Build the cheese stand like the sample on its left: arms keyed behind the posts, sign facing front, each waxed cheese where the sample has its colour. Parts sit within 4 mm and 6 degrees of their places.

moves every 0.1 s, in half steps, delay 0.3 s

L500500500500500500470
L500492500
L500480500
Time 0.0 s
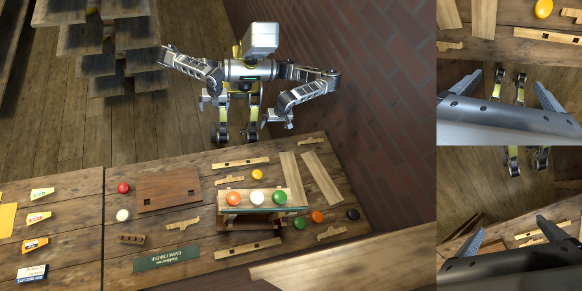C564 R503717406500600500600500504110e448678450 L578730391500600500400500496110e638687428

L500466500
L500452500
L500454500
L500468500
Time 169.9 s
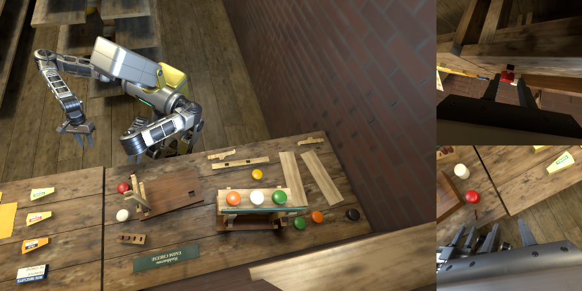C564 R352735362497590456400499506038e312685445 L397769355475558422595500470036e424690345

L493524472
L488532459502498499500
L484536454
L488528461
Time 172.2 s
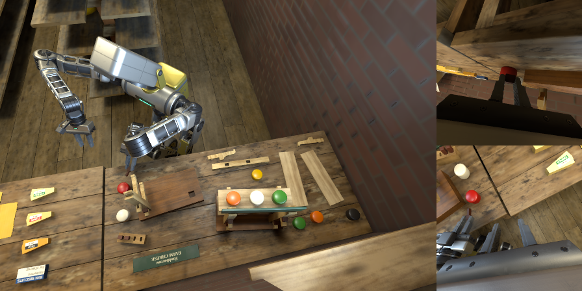C564 R352735362497590456400500506038e312685445 L394762345477559423596500471019e434679341

L499484496
hold
L500500500
hold
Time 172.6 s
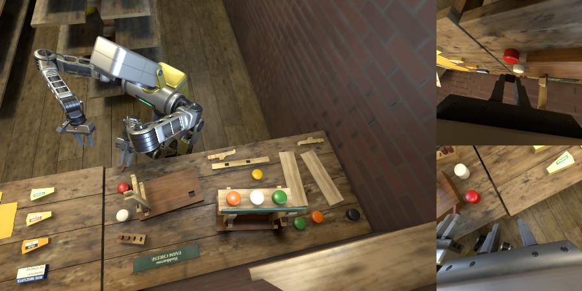C564 R352735362497590456400500506038e312685445 L394750344477559422596500471019e440673341

B501500500
B510500500
B525500499
B539500498
B545500498
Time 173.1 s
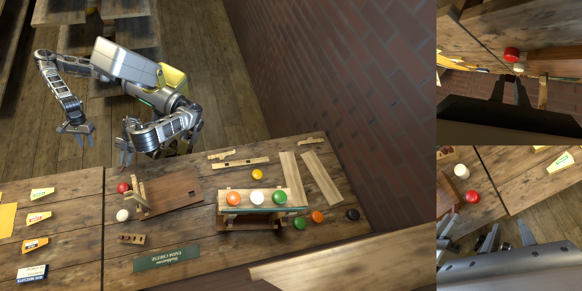C564 R352734362497590456400499507038e311685444 L394750343477558422596500471019e439673340

B541500498
B528500499
hold
L502498503500500500500
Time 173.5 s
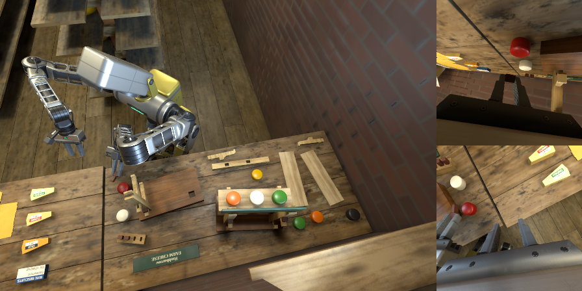C564 R342735347497590456400500507038e302685430 L384751328477559423596500471019e430673326

hold
hold
L499500498
hold
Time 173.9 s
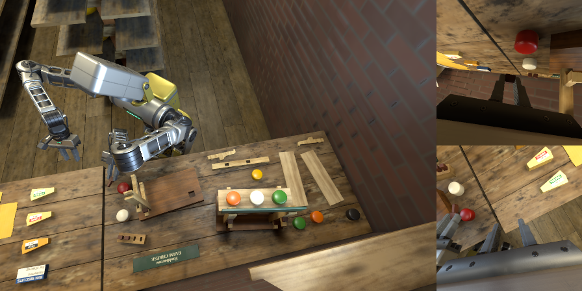C564 R341735345496590456400499507038e301685428 L383750327477559423596500471019e429673323

hold
hold
L502494486500496500500
L504488469502490499500
L507482444503480495500
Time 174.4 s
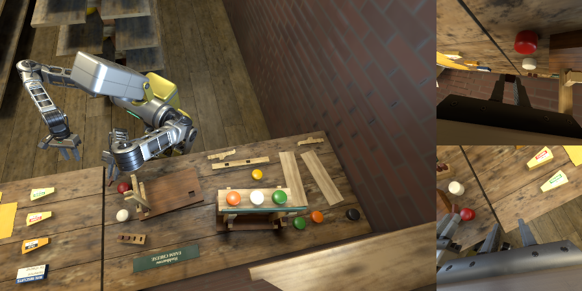C564 R341735345496590456400500507038e301685428 L383750326477559423596500471019e429673323

L512480425504470489500
L519478411507462487500
L525478409510456484500
L530478415518454484500
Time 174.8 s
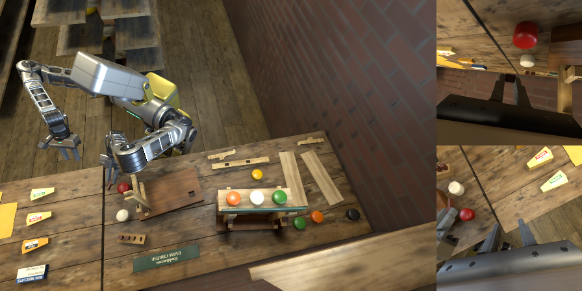C564 R341735345496590456400500507038e301685428 L384747318487561422598497481019e435672320

L533480426523456484500
L535482437530458487500
L535484447535460490500
L532484460539464495500
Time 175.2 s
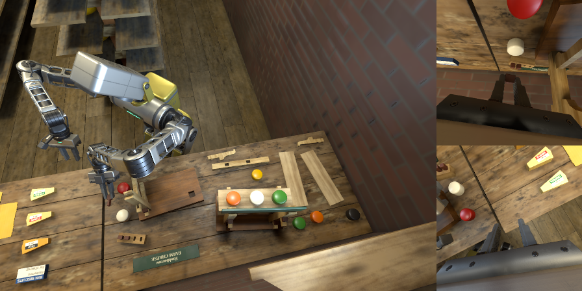C564 R341735345496590456400500507038e301685428 L389743299519568429598486512019e441673316

L531484468540468499500
L530482477544472504500
L528480481546474507500e523514487
L526478485545478513500
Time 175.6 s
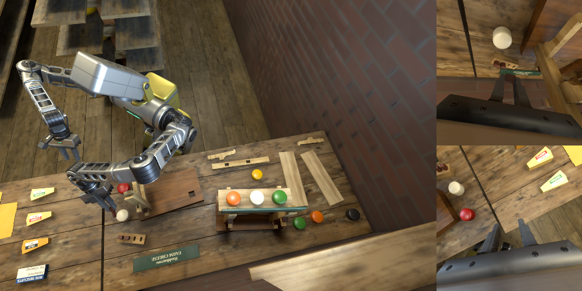C564 R341735345496590456400500507038e301685428 L396739289540582458590473533019e445677312

L521474488545480515500
L523470490544484521500
L524468492544486527500
L529464495542488531500
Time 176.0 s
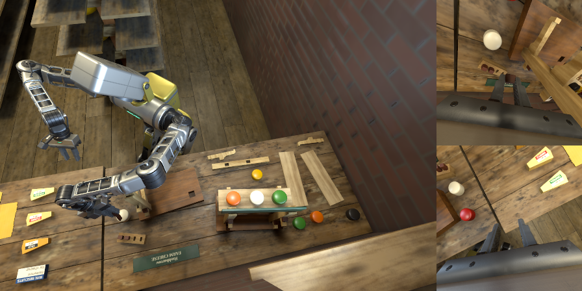C564 R341735345496590456400500507038e301685428 L402735285538592495586467539019e450681309

L530460497541490534500
L536456500537494537500e555510492
L542454502534494540500e565506495
L548454506528496539500e573508499
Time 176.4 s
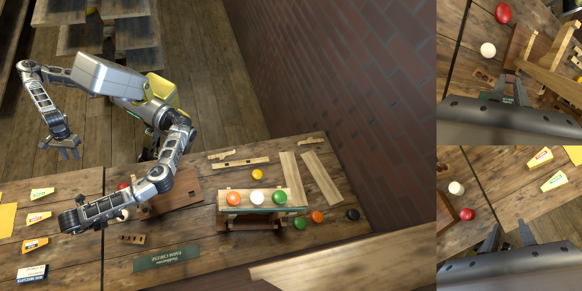C564 R341735345496590456400500507038e301685428 L408727283518594529588472537019e459685306

L550460512523498536500e575510502
L550468519514504527500e576512509
L550476525506508521500e567506511
L537488524503508510500
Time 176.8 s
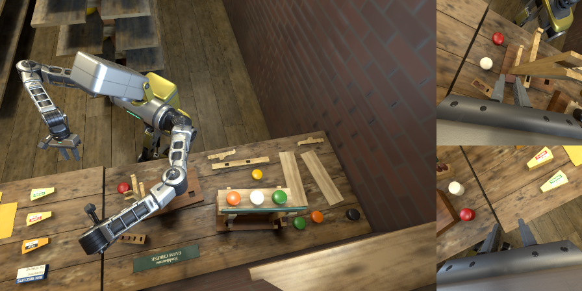C564 R341735345496590456400500507038e301684428 L417718284490586550593489536019e474687306

L520496520501504504500
L507500512
hold
hold
